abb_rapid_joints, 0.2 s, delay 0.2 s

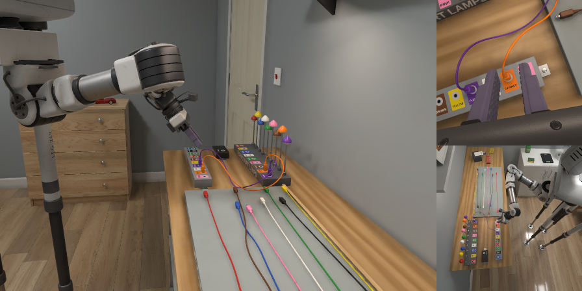R joints 14 107 -93 135 -116 88 110, 576 306 145, 59 15 -79, 24 -97 -1, 24. Torso joints 641. Base. Camera 837 -734 442, -18 95 -28, 98 19 3
MoveAbsJ [14.4,106.5,-93.1,135.0,-116.5,87.7,110.4], vmax, fine, tool0;
g_MoveTo 23.7;
Set_torso [641.2];
Set_base [0.0,0.0,0.0];

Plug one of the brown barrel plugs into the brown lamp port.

MoveAbsJ [18.2,102.6,-85.7,116.2,-90.1,92.8,108.8], vmax, fine, tool0;
Set_base [0.0,0.1,0.0];
